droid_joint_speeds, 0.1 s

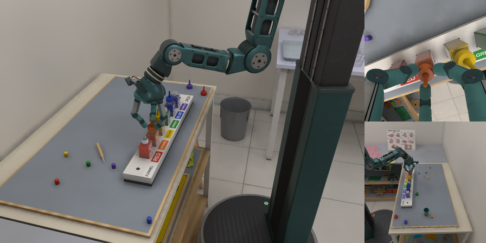R joints -13 1 105 5 -65 171, 446 94 126, 3 -1 -100, -93 -37 -3, 28, tips 0 -20 152, 19 11 152, -21 12 152. Torso joints 824. Base. Camera 350 1000 706, 0 -84 -54, -100 1 -1

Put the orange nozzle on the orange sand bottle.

[0.38, -0.01, 0.65, 0.03, -0.65, -0.07, 0.70, 0.000, -0.021, 0.000, 0.012, 0.006, -0.001, -0.013, 0.005, -0.001, 0.000, 0.000, 0.000, 0.00]
